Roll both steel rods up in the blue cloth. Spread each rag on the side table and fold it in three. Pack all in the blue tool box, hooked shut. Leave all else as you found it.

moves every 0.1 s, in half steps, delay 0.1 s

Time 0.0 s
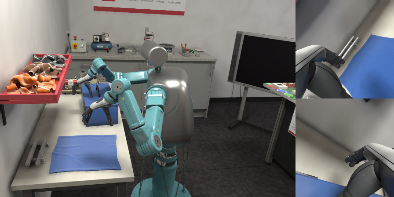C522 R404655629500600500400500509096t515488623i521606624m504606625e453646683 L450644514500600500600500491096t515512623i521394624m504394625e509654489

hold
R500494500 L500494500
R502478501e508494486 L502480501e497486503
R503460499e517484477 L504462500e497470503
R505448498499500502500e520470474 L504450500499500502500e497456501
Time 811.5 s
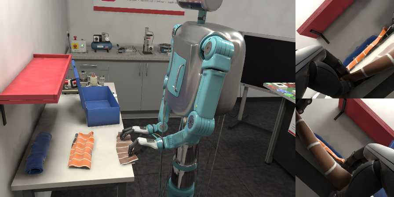C522 R480698564431569478434428479051t515515625i521580625m504580625e541626622 L489691524434574490573567511000t515461624i521447625m505447625e560622483

R500504500m500498500
hold
Ri500498500
hold
Rm501497500
hold
R500504500i500497500
R504504502m500497500 L502500501
R510504502i500497499m500496499 L506500501
R516504503 L511500500
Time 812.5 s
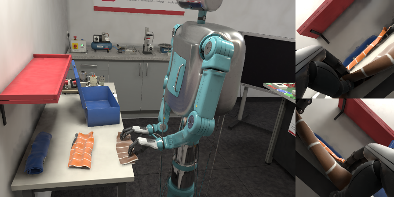C522 R480698565431569478435427479051t515514625i521580626m504581626e541626622 L490691524434574490573567511000t515461624i521447625m505447625e560622483

R520504504 L513500501
R522504505 L512500503e498500499
R520504504i500497500 L510500502
R516504503m500496500 L507500503
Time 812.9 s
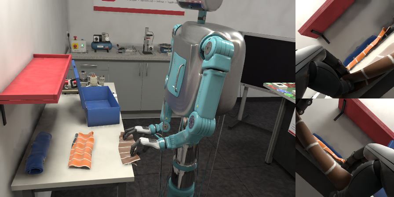C522 R484698565431569478434427479050t515514625i521579625m504580625e543626624 L492691524434574490573567511000t515461624i521447625m505447625e561622482

R512504503 L506500501
L504500502
hold
hold
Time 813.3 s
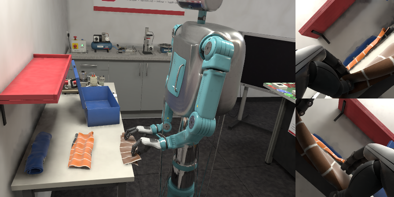C522 R485698565431569478435427479050t515514625i521579625m504580625e544626624 L493691525434574490573567511000t515461624i521447625m505447625e561622482

Rm499496499
hold
hold
hold
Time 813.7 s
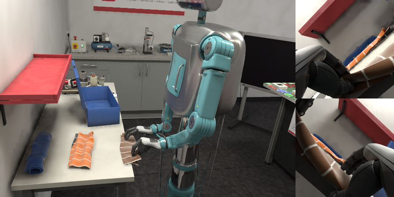C522 R485698565431569478435427479050t515514625i521579625m504579625e544626624 L493691525434574490573567511000t515461624i521447625m505447625e561622482

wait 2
R497506501m501496500 L495500498
R494506499 L490500498
R489504500i500498501 L486500498
R486504498 L484500497
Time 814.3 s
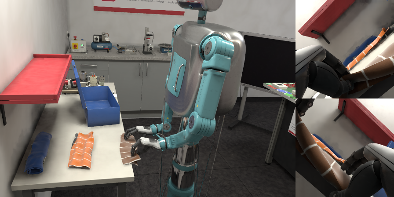C522 R485698565431569478435427479049t515514625i521579625m504579625e544626624 L492691524434574490573567511000t515461624i521447625m505447625e561622482

R486506498m500497500 L486500496
R487506499i500499500 L490502498
Ri500500499m500499500 L494502499
hold
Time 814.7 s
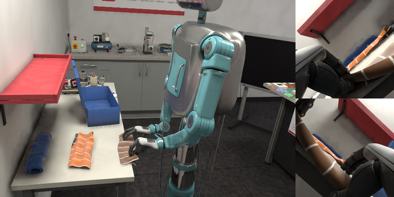C522 R483698565431568478435427479049t515514625i521579626m504578625e543626623 L490691524434574490573567511000t515461624i521447625m505447625e559622483

hold
hold
R497504501502500495500 L498500499
R497504501502502490500m499499501 L498500499501500498500
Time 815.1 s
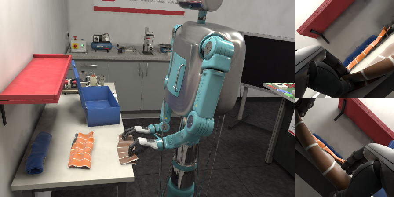C522 R482698565431569478435427479050t515514625i521579625m504579625e542626623 L489691524434574490573567511000t515461624i521447625m505447625e559622483

R497504501504502486500 L496500498
R497502501505502483500 L494500499501500498500
R495500502505500478500 L492500499500500496500
R493500501506500476500 L490498498
